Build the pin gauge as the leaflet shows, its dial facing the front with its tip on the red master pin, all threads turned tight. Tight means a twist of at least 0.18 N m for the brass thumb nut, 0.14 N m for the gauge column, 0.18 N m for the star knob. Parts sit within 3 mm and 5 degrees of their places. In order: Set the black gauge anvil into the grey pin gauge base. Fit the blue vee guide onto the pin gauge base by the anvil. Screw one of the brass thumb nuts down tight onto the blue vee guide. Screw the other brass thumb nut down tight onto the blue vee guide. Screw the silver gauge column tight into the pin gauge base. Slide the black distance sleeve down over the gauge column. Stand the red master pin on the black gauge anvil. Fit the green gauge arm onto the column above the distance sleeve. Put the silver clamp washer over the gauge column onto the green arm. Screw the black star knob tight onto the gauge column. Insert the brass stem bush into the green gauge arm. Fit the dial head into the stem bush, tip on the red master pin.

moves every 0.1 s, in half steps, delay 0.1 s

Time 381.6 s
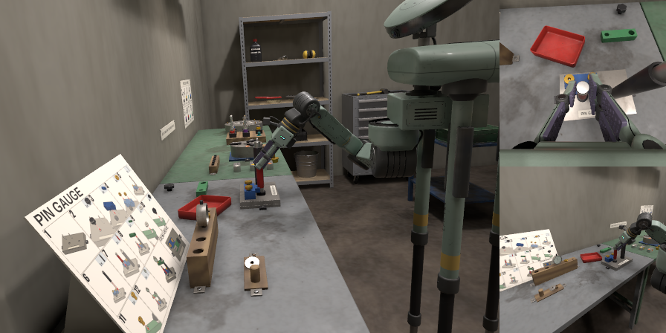C514 R504576563435576505507499600021e602584602

R500500500500500500515
hold
hold
hold
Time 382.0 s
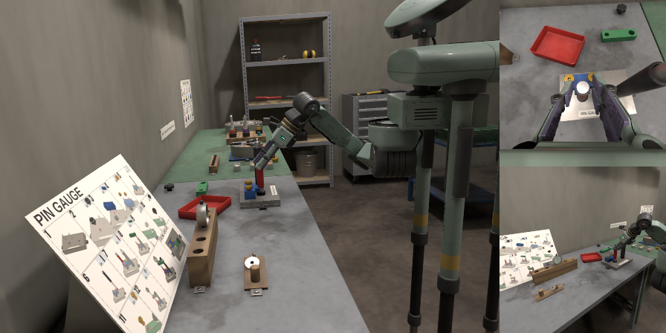C514 R504576563435576505507499600036e602584602

R502498500
R513488499
R523474497
R531464497
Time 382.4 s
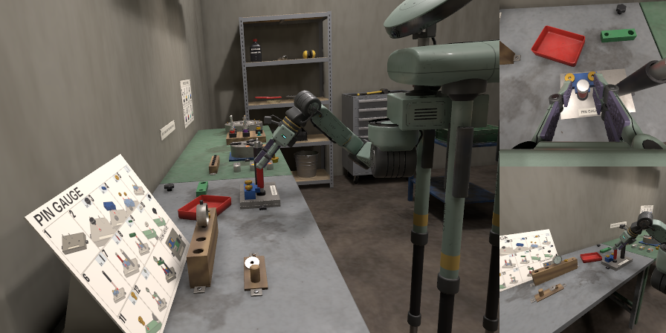C514 R505575563435576505507499600036e603583602

R533460497
R521458499
R508452500
R500442500e493440505
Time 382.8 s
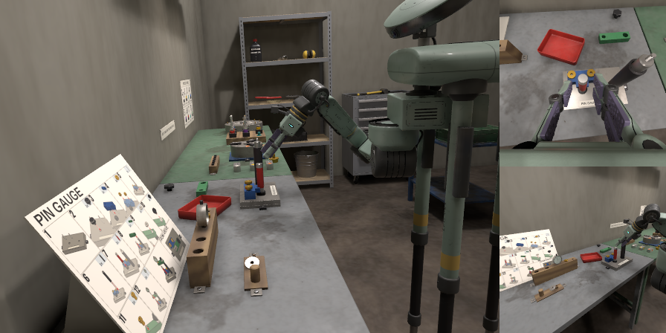C514 R511566562435576505507499600036e605578603

R500432500
R500440500e511428498
R500456502
R500474502
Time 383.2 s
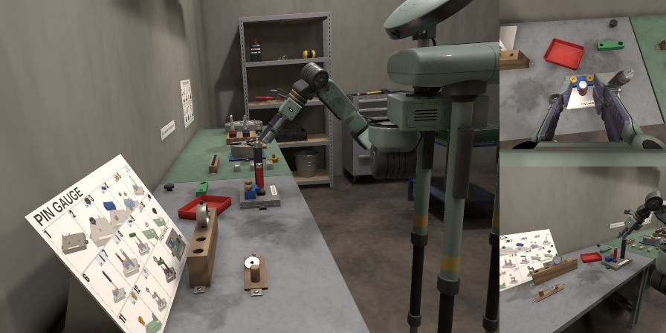C514 R511553562436576506507499600036e605564603

R498486500
hold
hold
hold
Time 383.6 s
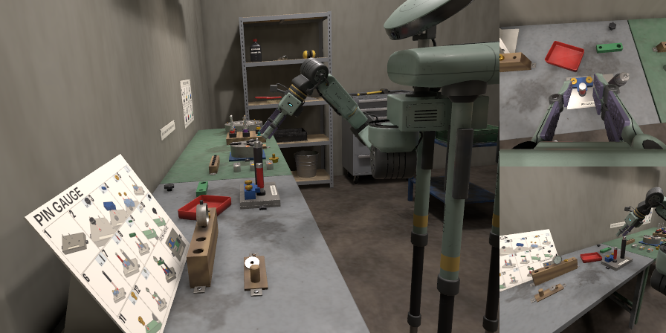C514 R511550562435576505507499600036e605560603

R500484500
R500468500
R500464500
R500470500
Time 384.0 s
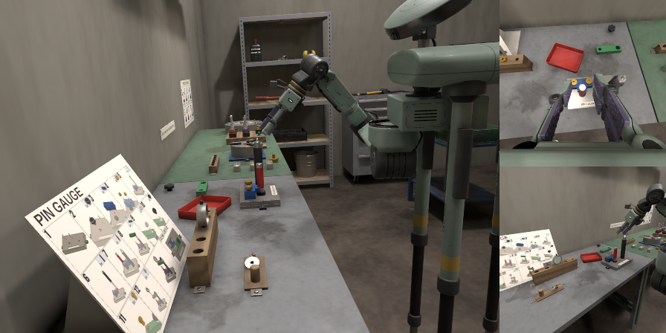C514 R511546562435576505507499600036e604558603

R500482500
hold
hold
hold
B501498500
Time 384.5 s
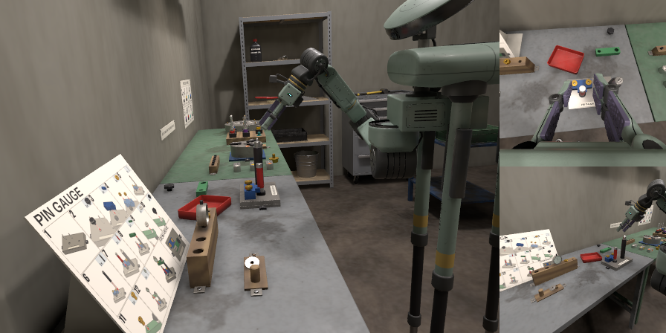C514 R511543563435576505507499600036e604555603

B502495500
B504490500
B506484500
B509479500
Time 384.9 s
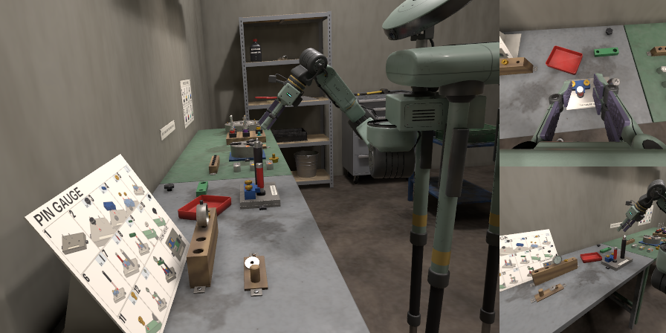C514 R510543565435576505507499600036e603555605

B511474500
B512470500
B513466500
B514463500
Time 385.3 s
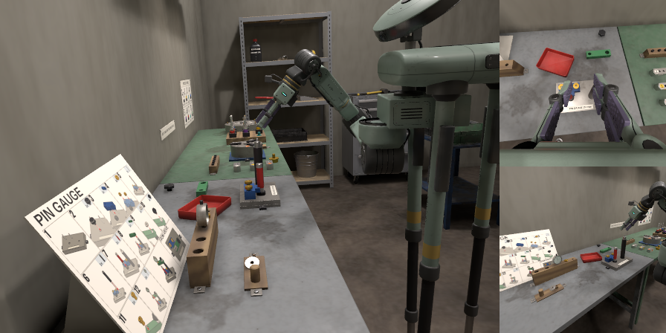C514 R507543578435576505507499600036e600555616

B516460500
B517458500
B517456500
B517457500
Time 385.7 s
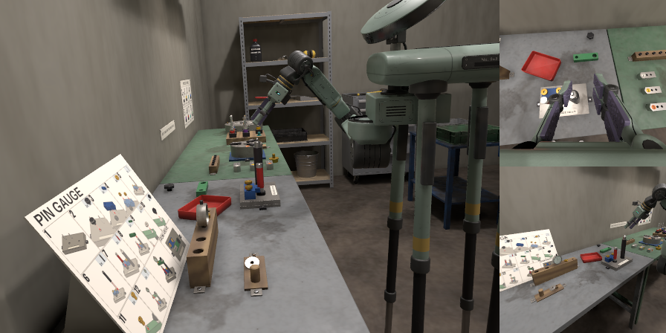C514 R503543596435576505507499600036e596555633

B517457500
B517458501
B516459501
B515462500
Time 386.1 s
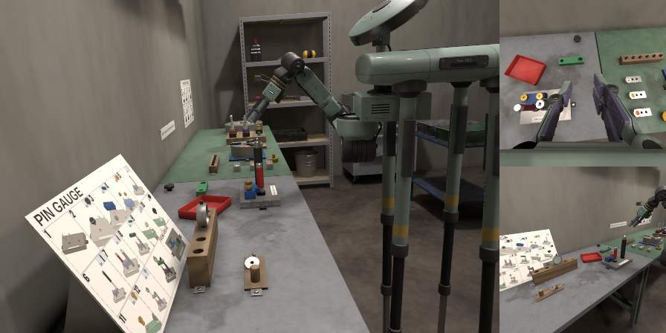C514 R499543615435576505507499600036e592555653

B514465500
B513468500
B511472500
B509477500
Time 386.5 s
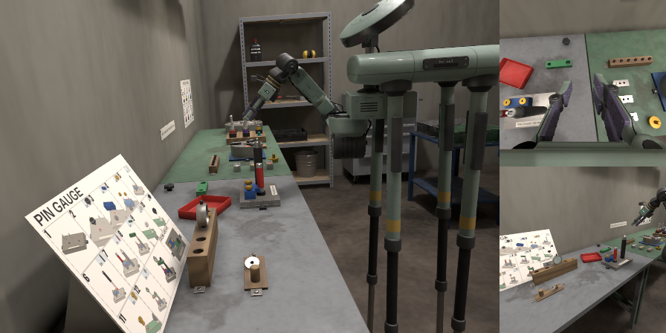C514 R495543630435576505507499600036e588555669

B507482500
B505487500
B503492500
hold
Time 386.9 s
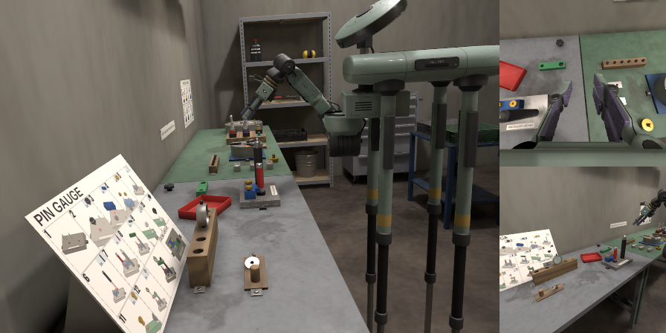C514 R493543638435576505507499600036e586555677

hold
hold
hold
hold
R484516488505494497500
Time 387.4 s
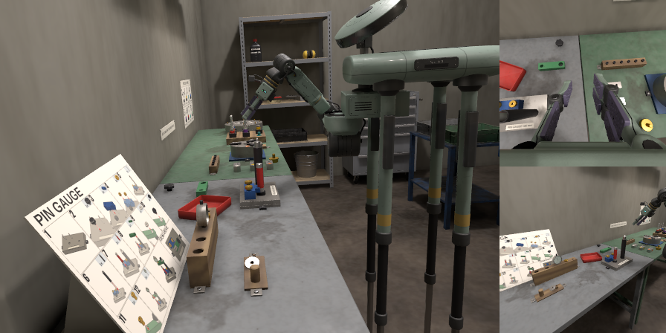C514 R493543638435576505507499600036e586555678

R463536473510486492500
R442558456525464479500
R427574444538442468520
R420584438544426461500
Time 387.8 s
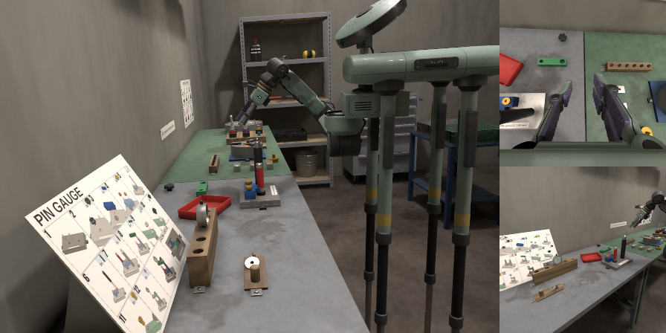C514 R486550633441580504493490599036e578553678

R416588436542416458500e386452470
R416586436537410457500e380460460
R416584436530408458500
R416586436522404460500e368494441
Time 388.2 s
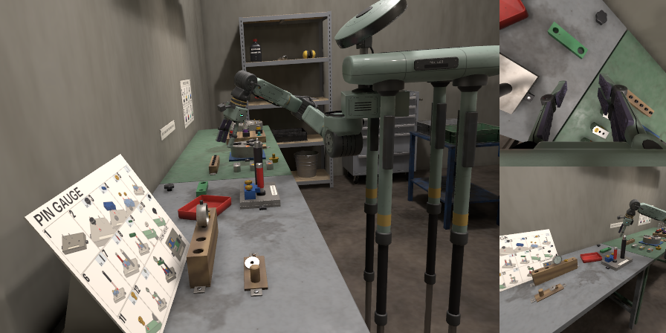C514 R469568620466594502435475572056e553545672

R418586436515406462500e380496433
R423582441510418467500
R432578449504436474500
R454568467499460485500
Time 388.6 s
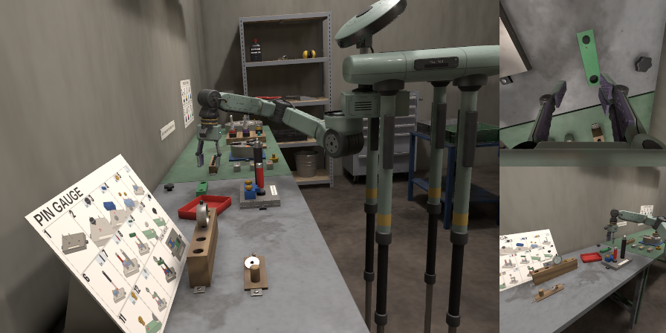C514 R452585606493600501401493514056e527545659

R479550485499484496500
R495528497
R498512498
hold
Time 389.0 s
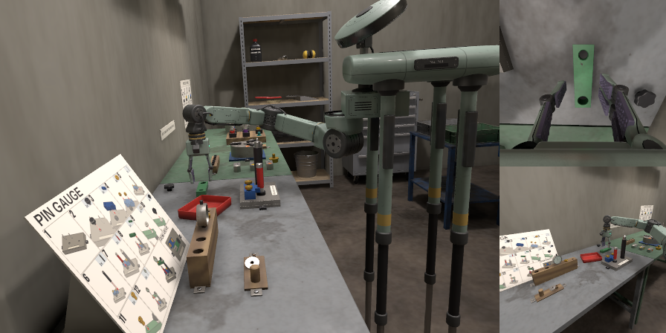C514 R446597602501600500400501496056e518551653

R500502500
hold
hold
hold
R500512502
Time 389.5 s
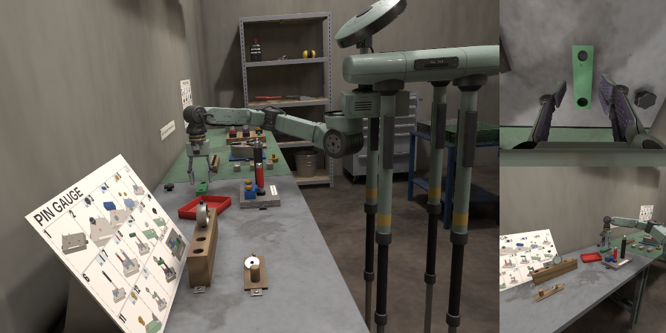C514 R446597602500600500400500496056e519551653

R500524502
R500530502
R500530500
R500524500
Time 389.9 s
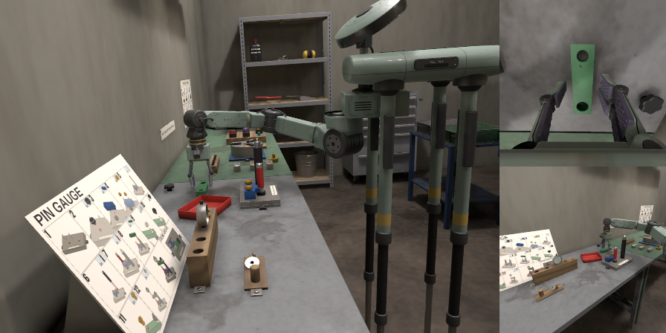C514 R446602602500600500400500496056e519553654

R500518502
hold
R502504500
hold
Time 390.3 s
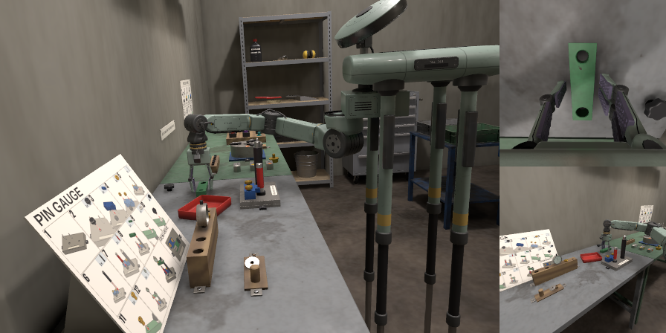C514 R446605602500600500400500496056e519555654

R500500500500500500468
hold
hold
hold
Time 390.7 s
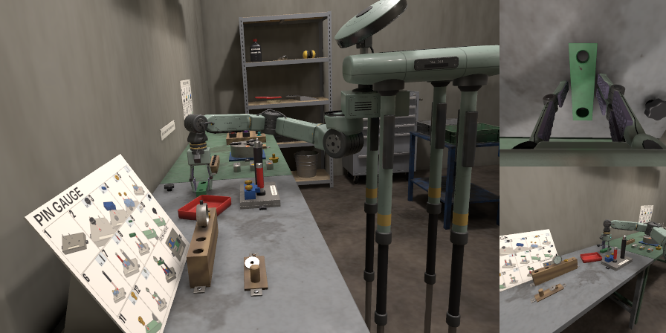C514 R446605602500600500400500496045e519555654

hold
hold
hold
hold
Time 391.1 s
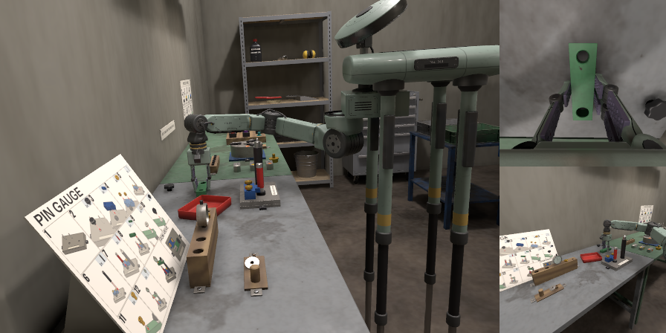C514 R446605602500600500400500496035e519555654

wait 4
R500500498
hold
hold
hold
R500476500
R500448500
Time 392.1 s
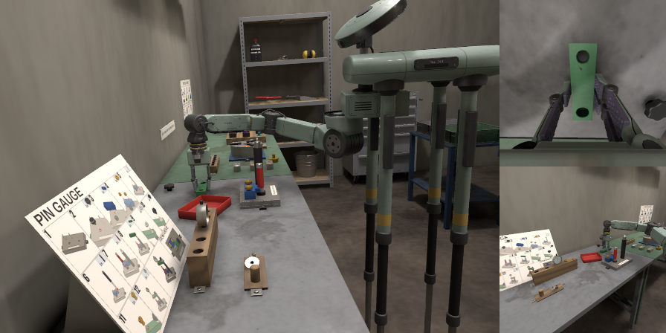C514 R446605602500600500400500496035e519555654

R502416498
R505398497e504434484
R512392494e512418482
R521394490e514428485
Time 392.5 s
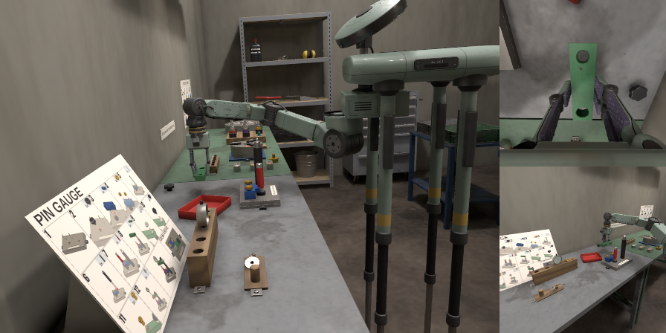C514 R447587602500600500400500496035e519546653

R541402481e518444492
R562420471e526456502
R578436465
R587446461
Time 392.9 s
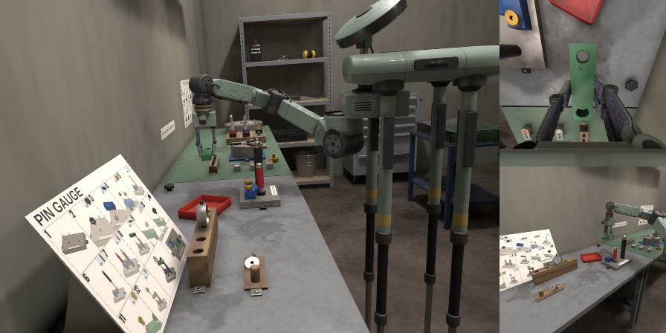C514 R457568597499600500400499496035e524534651

R589454459
R590456457e523482507
R592456458e519486506
R594454458e522478503
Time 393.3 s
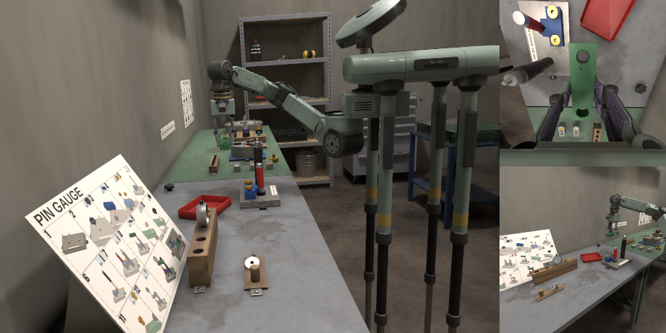C514 R476558588499600500400499496035e530527653

R589454459e525470498
R588456459e524468495
R578466463e522472495
R566478470
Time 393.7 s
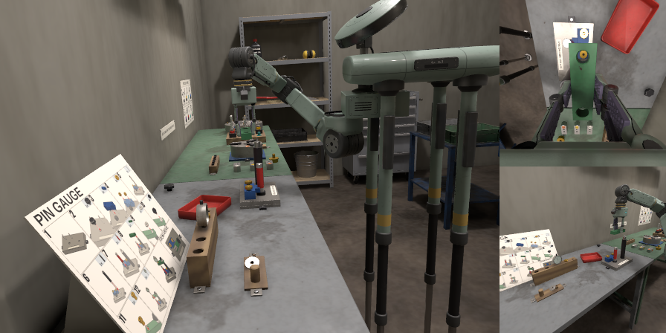C514 R495549579499600500400499496035e535521653

R541500481
R518516492
R504520499
R500512500498500500500
